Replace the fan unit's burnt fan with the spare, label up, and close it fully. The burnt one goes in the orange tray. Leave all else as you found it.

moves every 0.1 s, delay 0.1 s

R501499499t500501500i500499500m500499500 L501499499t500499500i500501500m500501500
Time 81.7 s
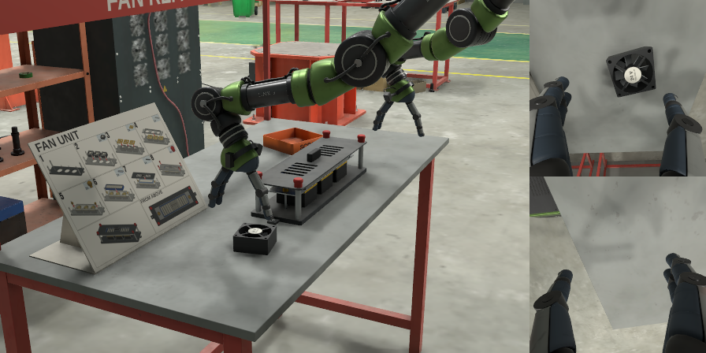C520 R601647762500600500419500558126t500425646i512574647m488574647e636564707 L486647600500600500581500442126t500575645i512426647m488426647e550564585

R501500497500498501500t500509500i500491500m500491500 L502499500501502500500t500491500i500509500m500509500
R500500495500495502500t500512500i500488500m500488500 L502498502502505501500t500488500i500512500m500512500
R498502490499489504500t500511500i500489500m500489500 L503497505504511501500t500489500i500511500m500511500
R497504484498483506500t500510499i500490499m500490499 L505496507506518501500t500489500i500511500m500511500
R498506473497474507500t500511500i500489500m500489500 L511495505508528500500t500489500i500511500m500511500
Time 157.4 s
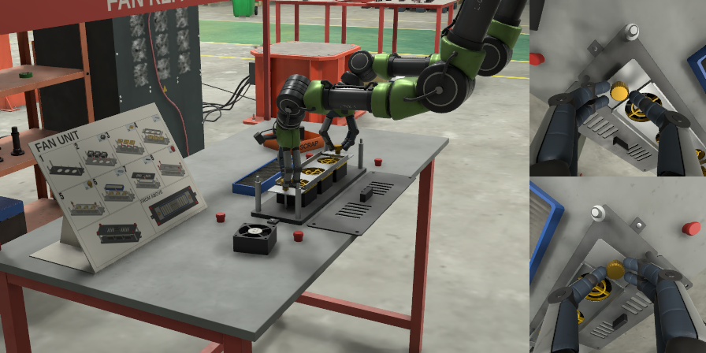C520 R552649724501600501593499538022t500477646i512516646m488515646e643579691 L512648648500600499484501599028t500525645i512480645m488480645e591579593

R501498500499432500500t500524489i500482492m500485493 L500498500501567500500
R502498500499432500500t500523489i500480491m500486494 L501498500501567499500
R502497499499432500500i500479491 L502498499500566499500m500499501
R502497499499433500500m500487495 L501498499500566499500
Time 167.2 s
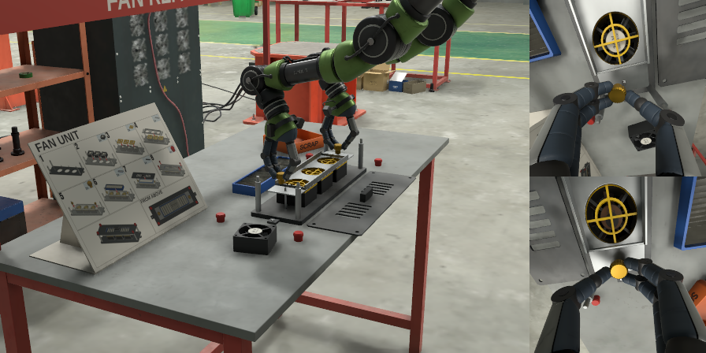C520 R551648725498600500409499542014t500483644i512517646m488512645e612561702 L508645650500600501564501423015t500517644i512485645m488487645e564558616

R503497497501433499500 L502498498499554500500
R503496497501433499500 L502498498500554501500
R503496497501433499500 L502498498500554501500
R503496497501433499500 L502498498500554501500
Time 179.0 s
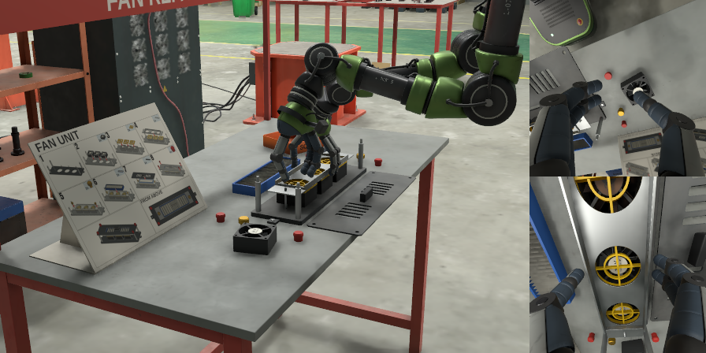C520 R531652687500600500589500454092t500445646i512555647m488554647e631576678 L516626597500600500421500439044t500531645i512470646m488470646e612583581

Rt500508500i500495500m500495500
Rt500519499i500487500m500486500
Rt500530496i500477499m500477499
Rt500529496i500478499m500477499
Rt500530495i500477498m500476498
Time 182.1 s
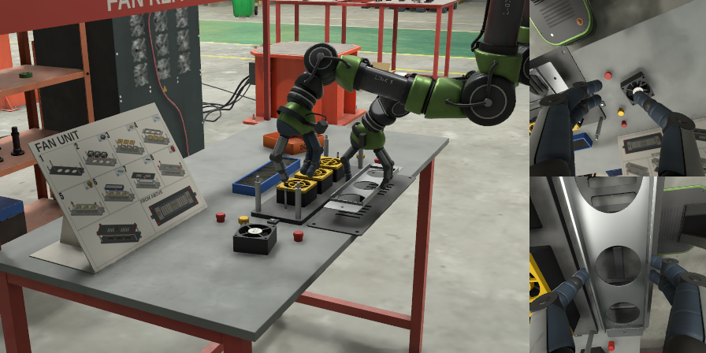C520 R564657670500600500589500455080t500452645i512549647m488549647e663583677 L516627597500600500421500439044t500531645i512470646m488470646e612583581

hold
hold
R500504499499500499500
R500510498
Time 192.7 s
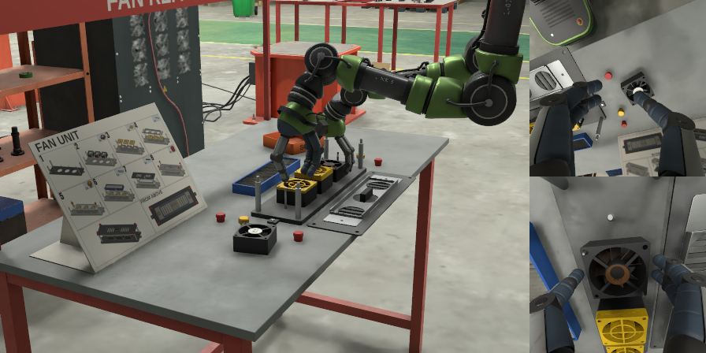C520 R543659710500600500589500455094t500444645i512555647m488555647e640579684 L516626597500600500421500439044t500531645i512470646m488470646e612583581

Rt500501500i500500499m500500499
Rt500505500i500497500m500497500
Rt500511500i500492500m500492500
Rt500520499i500485500m500485500
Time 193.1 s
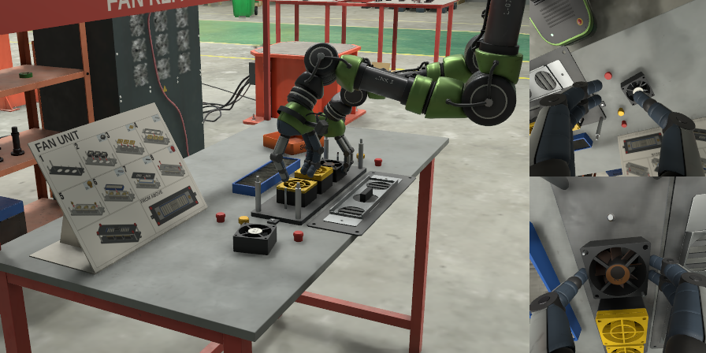C520 R543659710500600500589500455079t500452645i512549646m488548647e640579684 L516626597500600500421500439044t500531645i512470646m488470646e612583581

Rt500518498
Rt500519498i500486499m500486499
hold
Rt500518498
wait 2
R502492500
R502483500
R501475500
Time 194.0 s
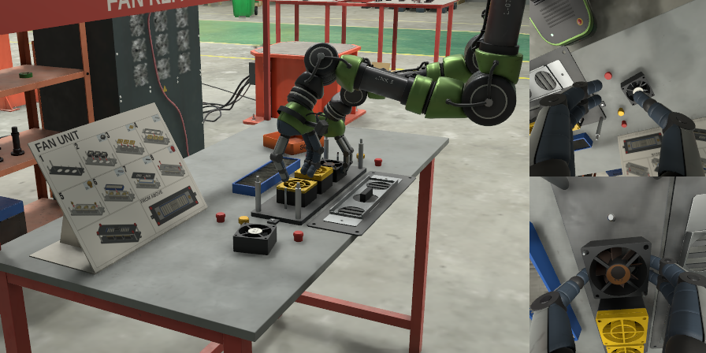C520 R543659710500600500589500455075t500455645i512546647m488546647e640579684 L516626597500600500421500439044t500531645i512470646m488470646e612583581

R502470499
R502468499
R502467499
R502462500500501500500
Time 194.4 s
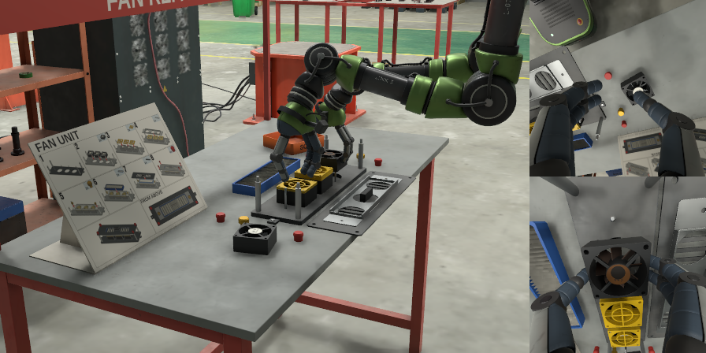C520 R543650710500600500589500455075t500455645i512546647m488546647e642579683 L516626597500600500421500439044t500531645i512470646m488470646e612583581

R503456504500502500500
R510458519500507500500
R520466537500513500500
R530480553500520500500
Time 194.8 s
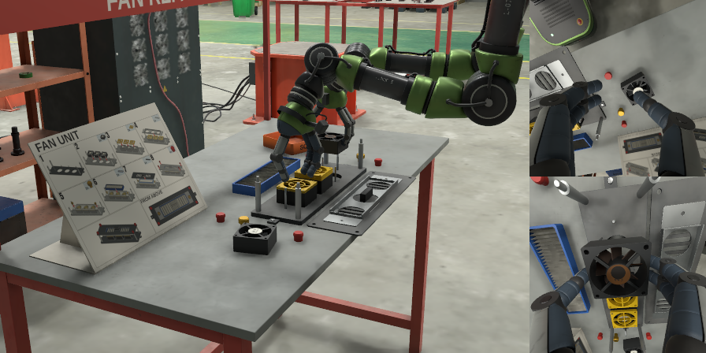C520 R544637712500600500588500452074t500455645i512546647m488546647e644580683 L516626597500600500421500439044t500531645i512470646m488470646e612583581

R535490563500524500500
R537496567500525500500
R538498569500526500500
R538499569500526500500
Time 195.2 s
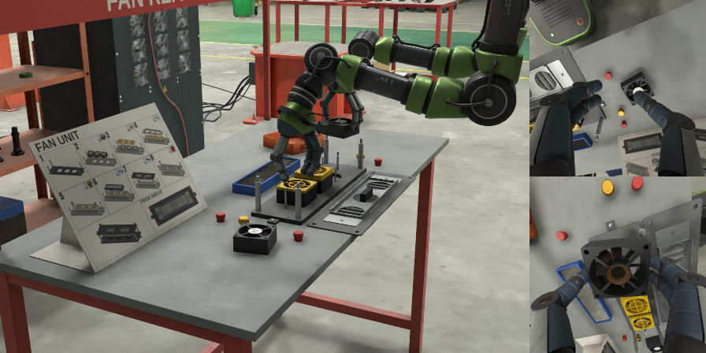C520 R554633731499600500574500432074t500455645i512546647m488546647e647581686 L516626597500600500421500439044t500531645i512470646m488470646e612583581

R538499569501526500500
R538499569501526500500
R538499569501526499500
R538499568500526499500
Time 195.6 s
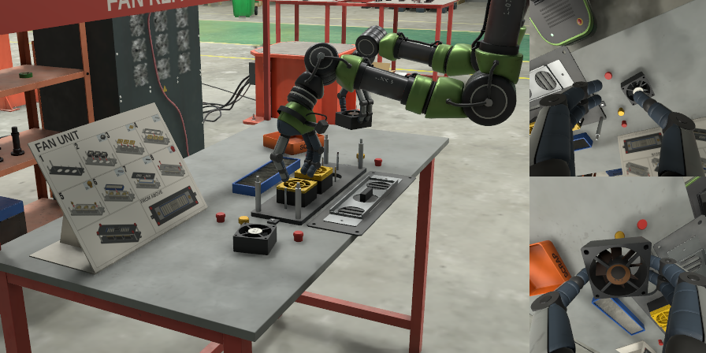C520 R566633754499600500550500414074t500455645i512546647m488546647e648580691 L516626597500600500421500439044t500531645i512470646m488470646e612583581

R538499569501526499500
R538499568501526500500
R537499568501525500500
R536504565501524500500
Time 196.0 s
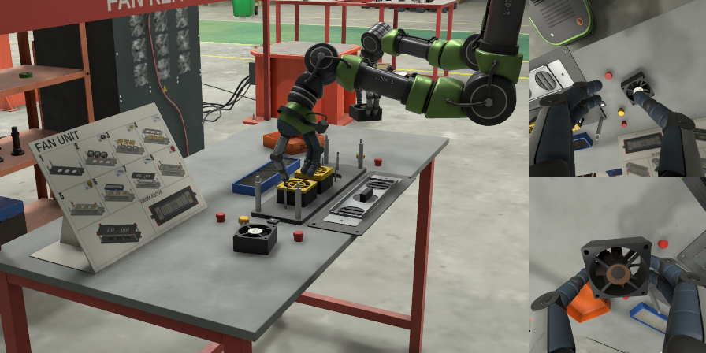C520 R578633777499600499522500403074t500455645i512546647m488546647e645578700 L516626597500600500421500439044t500531645i512470646m488470646e612583581

R532511559501522500500
R525522543501517500500
R516529527501511500500
R508528512
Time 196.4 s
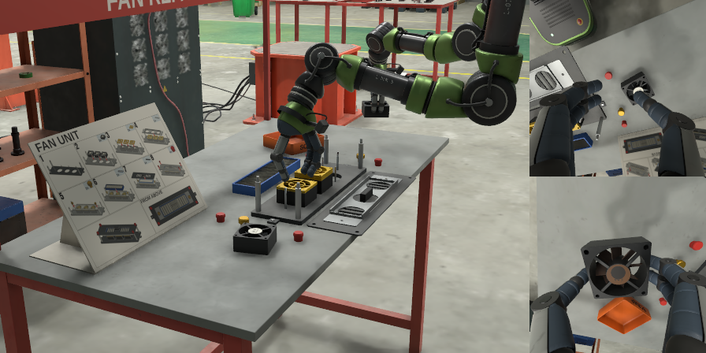C520 R588636798499600500497500400074t500455645i512546647m488546647e641573712 L516626597500600500421500439044t500531645i512470646m488470646e612583581

R502521503
R501512499
R500506498
R500502499500500500500
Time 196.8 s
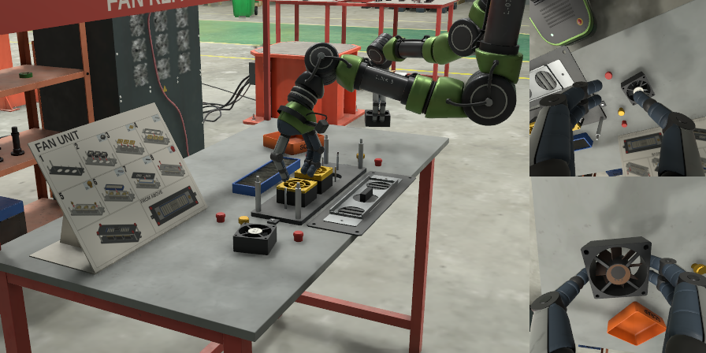C520 R590645801499600500492500400074t500455645i512546647m488546647e640571715 L516626597500600500421500439044t500531645i512470646m488470646e612583581

hold
hold
hold
hold
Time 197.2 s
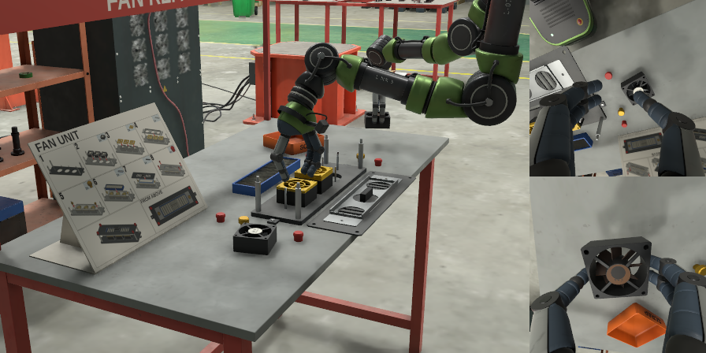C520 R590646801499600500492500400074t500455645i512546647m488546647e640571716 L516626597500600500421500439044t500531645i512470646m488470646e612583581

hold
R501497498
R501497497
hold
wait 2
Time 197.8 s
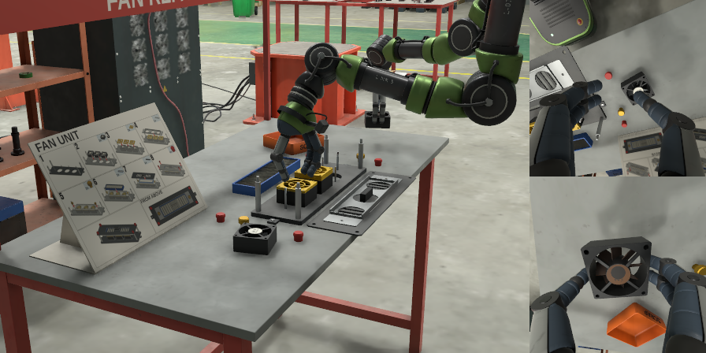C520 R590645801499600500492500400074t500455645i512546647m488546647e640571715 L516626597500600500421500439044t500531645i512470646m488470646e612583581

hold
B505503500
B514508500
B524513500
B532518500
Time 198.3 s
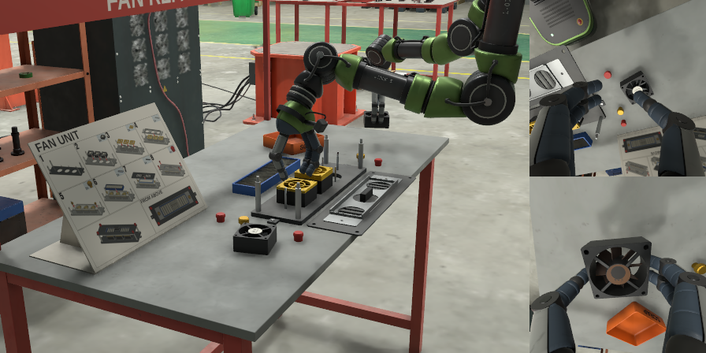C520 R589645800499600500492500400074t500455645i512546647m488546647e637571715 L515626597500600500421500439044t500531645i512470646m488470646e609583581

B540523500
B547527500
B551530500
B554531499
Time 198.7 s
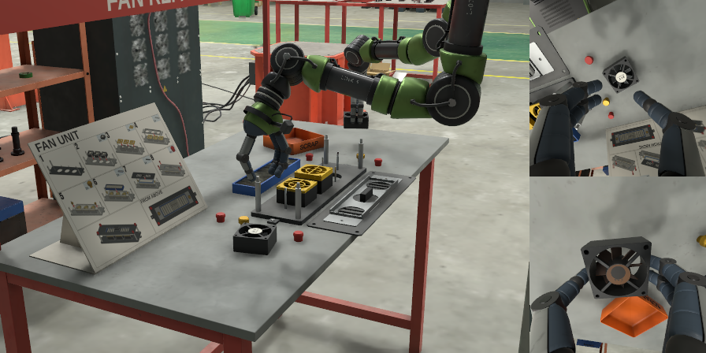C520 R569645800499600500492500400074t500455645i512546647m488546647e619571714 L495626597500600500421500439044t500531645i512470646m488470646e590583581

B555531499
B553530500
B550529500
B546526500
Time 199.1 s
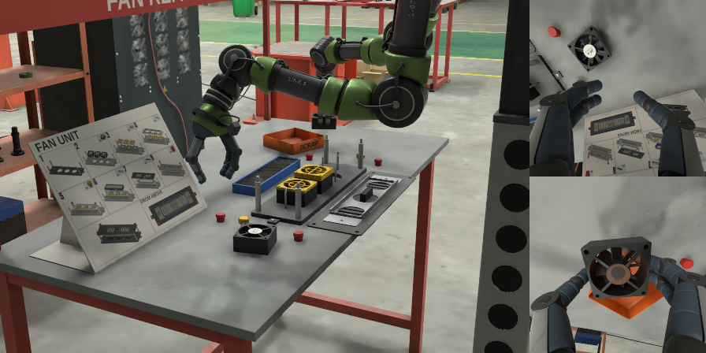C520 R543645799499600500492500400074t500455645i512546647m488546647e593571713 L469627596500600500421500439044t500531645i512470646m488470646e564583580

B539523500
B531518500
B522513500
B513507500
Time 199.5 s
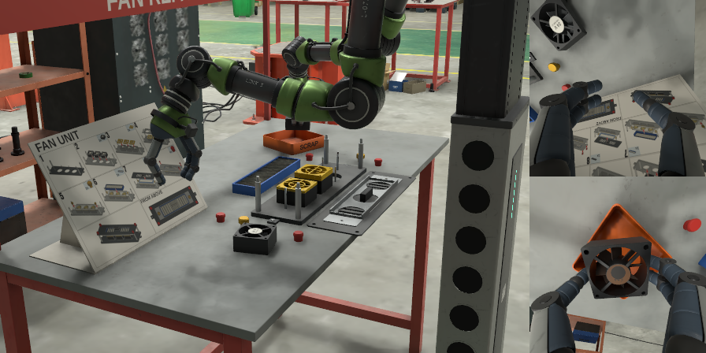C520 R523646798500600500492500400074t500455645i512546647m488546647e574571712 L449627595500600500421500439044t500531645i512470646m488470646e545583578

hold
hold
hold
hold
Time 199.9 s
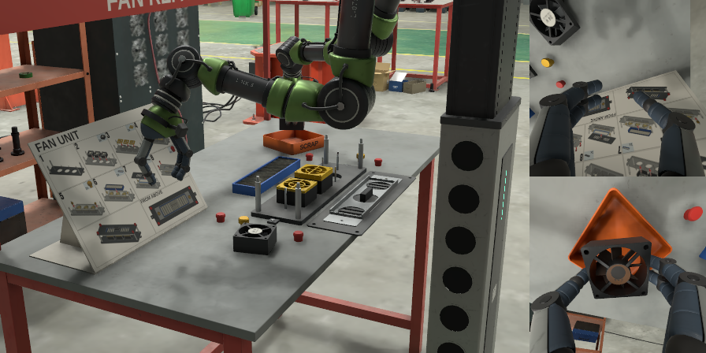C520 R520645797499600500492500400074t500455645i512546647m488546647e570571712 L446626594500600500421500439044t500531645i512470646m488470646e542583578

hold
hold
hold
hold
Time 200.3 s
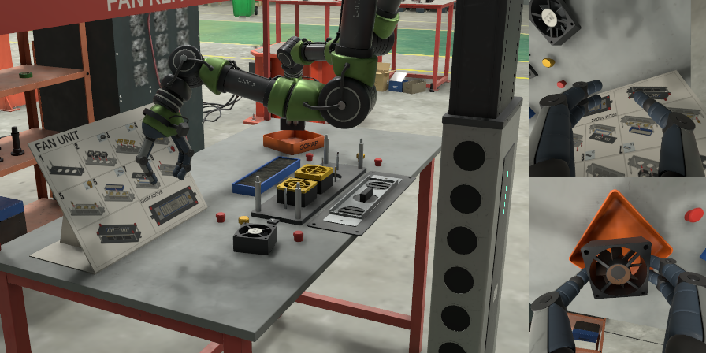C520 R520646798499600500492500400074t500455645i512546647m488546647e570571712 L446626595500600500421500439044t500531645i512470646m488470646e541583579

hold
hold
hold
hold
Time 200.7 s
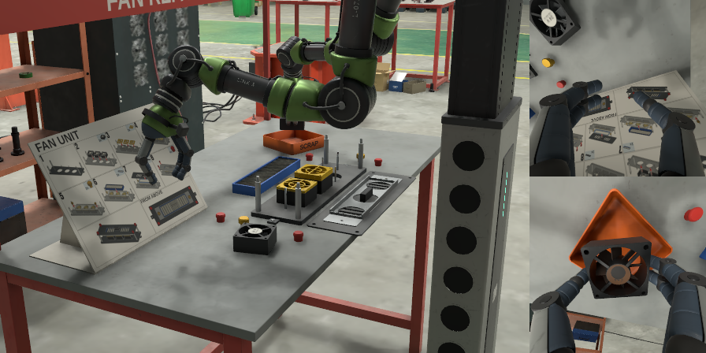C520 R520645798499600500492500400074t500455645i512546647m488546647e570571712 L446626595500600500421500439044t500531645i512470646m488470646e541583579

hold
R501506498
R503514497
R504523496
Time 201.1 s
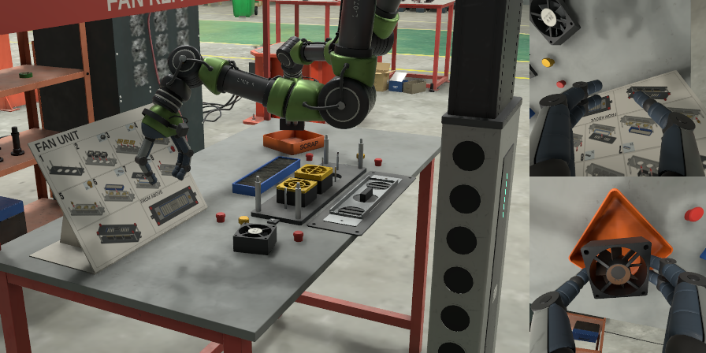C520 R520646798499600500492500400074t500455645i512546647m488546647e570571712 L446626595500600500421500439044t500531645i512470646m488470646e541583579

R504528496
R503529497
R501526498
R501520499
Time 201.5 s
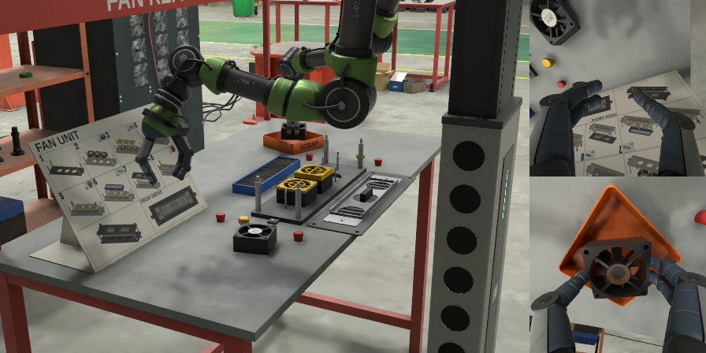C520 R521655797499600500492500400074t500455645i512546647m488546647e569570714 L446626595500600500421500439044t500531645i512470646m488470646e541583579

R501514499
R501507499
R501502498500499500500
hold
